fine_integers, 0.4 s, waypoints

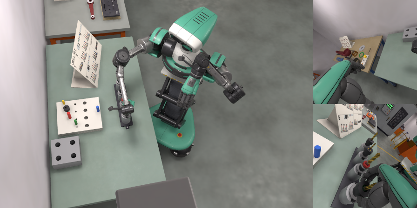R 469 -189 140, 0 -1 -100, -87 -49 1, 35, tips 14 19 124, 25 69 126, 6 70 125, -10 42 56, -22 41 51. L 437 153 540, 0 0 -100, -100 0 0, 96, tips 15 12 123, 21 -106 124, 4 -106 125, -13 -107 122, -28 -104 102. Base. Camera 1299 337 1834, -49 -19 -85, -47 88 8
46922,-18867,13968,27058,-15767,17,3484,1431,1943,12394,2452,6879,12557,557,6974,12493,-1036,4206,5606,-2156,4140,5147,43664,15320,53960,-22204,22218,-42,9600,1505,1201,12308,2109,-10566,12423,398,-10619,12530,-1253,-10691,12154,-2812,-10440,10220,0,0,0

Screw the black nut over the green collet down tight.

47199,-18824,13825,17711,-25977,62,2012,1753,3073,12212,2289,6044,12370,600,6447,12377,-1062,4236,5570,-2109,4136,5143,43756,15363,53920,-22213,22228,-32,9600,1504,1201,12308,2109,-10566,12423,398,-10619,12530,-1253,-10691,12154,-2812,-10440,10220,6,5,1
